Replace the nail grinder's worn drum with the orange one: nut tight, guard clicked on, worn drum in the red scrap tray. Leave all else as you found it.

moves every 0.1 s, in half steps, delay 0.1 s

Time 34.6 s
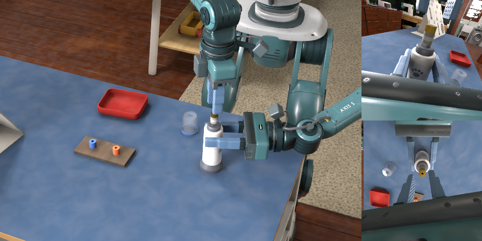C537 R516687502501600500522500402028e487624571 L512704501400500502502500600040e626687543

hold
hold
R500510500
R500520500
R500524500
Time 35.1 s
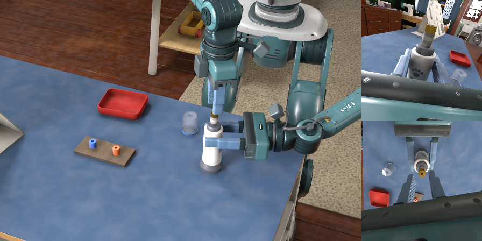C537 R516689502500600500521500402028e487624571 L512704501400500502502500600040e626688543

R500520500
R500512500
hold
hold
R500500500500500500472
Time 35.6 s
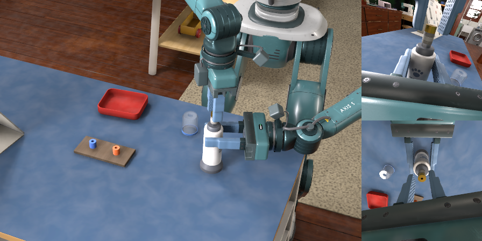C537 R516692502500600500521500402028e487626570 L512704501400500502502500600040e626688543

hold
hold
hold
hold
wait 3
R500500500500458500500
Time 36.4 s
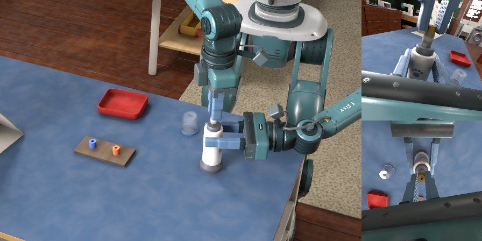C537 R516692502500600500521500402014e487626570 L512704501400500502502500600040e626688543

R500500500500414500500
R500500500500400500500
R500500500500398500500
R500500500500398500500
R500500500500400500500
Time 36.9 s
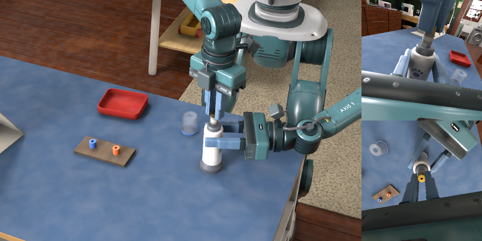C537 R516692502500600500579500439014e485628570 L512704501400500502502500600040e626688543

R500500500500400500500
R500500500500398500500
R500500500500398500500
R501500498499398502500e503502499
R501500498499398502500
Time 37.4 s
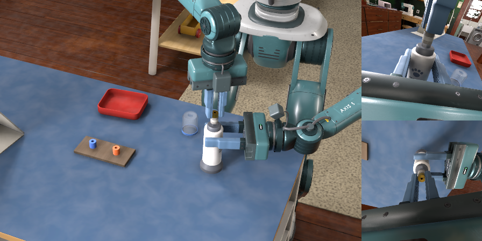C537 R516692502500600500595500530014e484631570 L512704501400500502502500600040e626688543

R500500500500398500500
R500500500500400500500
R500500500500400500500
R500500500500398500500
R500500500500398500500
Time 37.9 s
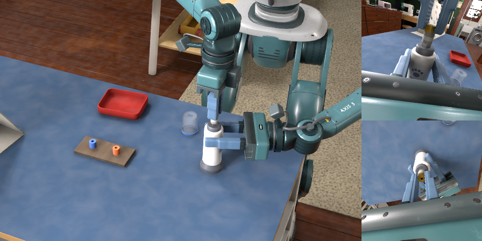C537 R516692502500600500521500598014e483633570 L512704501400500502502500600040e626688543

R500498500500398500500
R500498500501398503500
R500498500499400502500
R500500500500400500500
R500500500500398500500
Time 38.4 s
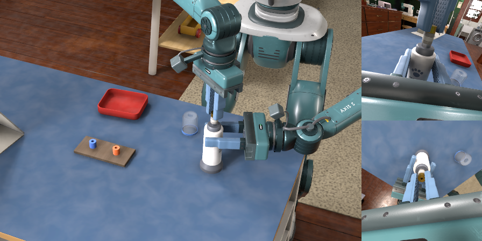C537 R516692502500600500439500579014e483635570 L512704501400500502502500600040e626688543

R500498500502398501500e502500501
R500498500502400501500
R500498500499406502500
R500500500500440500500
hold
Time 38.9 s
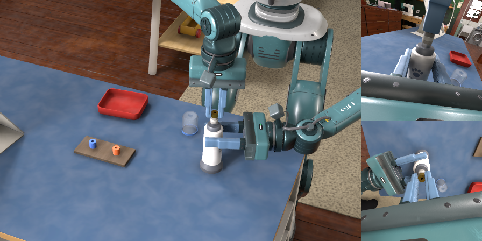C537 R516692502500600500400500498014e483636569 L512704501400500502502500600040e626688543

hold
hold
R500498500500500500510
R500498500500500500508
hold
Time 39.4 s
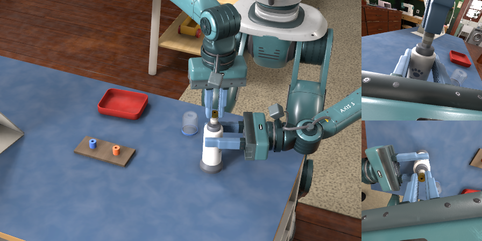C537 R516692502500600500401500489023e483636569 L512704501400500502502500600040e626688543

hold
R500502500500524500500
R500502500500568500500
R500500500500600500500
R500500500500610500500
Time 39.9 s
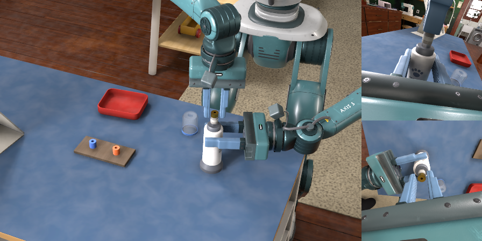C537 R516692502500600500401500512022e483636569 L512704501400500502502500600040e626688543

R500500500500610500500
R500500500498610499500e502484501
R500498500498610499500
R500498500500610500500
R500500500501610498500
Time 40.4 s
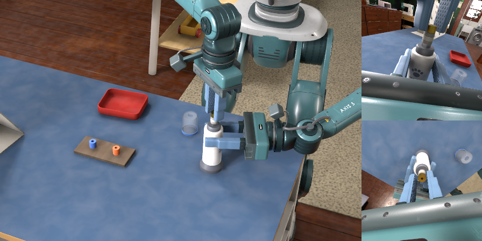C537 R516692502500600500461500592022e483633570 L512704501400500502502500600040e626688543

R500500500500610500500
R499500502500610500500
R502500501498610499500
R500502500498610499500
R500500500500610500500
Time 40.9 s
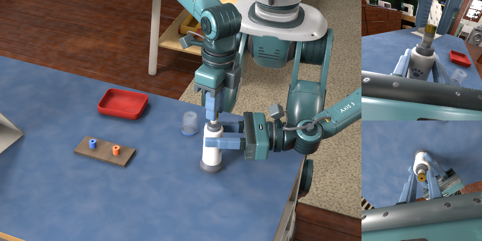C537 R516692502500600500559500580022e484632570 L512704501400500502502500600040e626688543

R500500500501610498500
R500500500500610500500
R500500500500610500500e507484503
R502500501500610500500
R500500500498610499500
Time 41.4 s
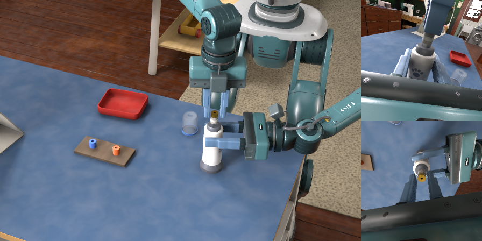C537 R516692502500600500598500479022e485629570 L512704501400500502502500600040e626688543

R500500500500610500500
R500500500501610498500
R500500500500610500500
R500500500500610500500
R500500500500610500500
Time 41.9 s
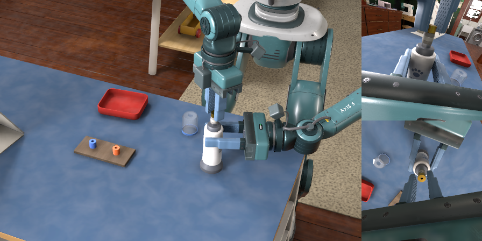C537 R516692502500600500541500409022e486627570 L512704501400500502502500600040e626688543

R500500500500610500500
R500500500500610500500e510486502
R500500500500586500500
R500500500500540500500
hold
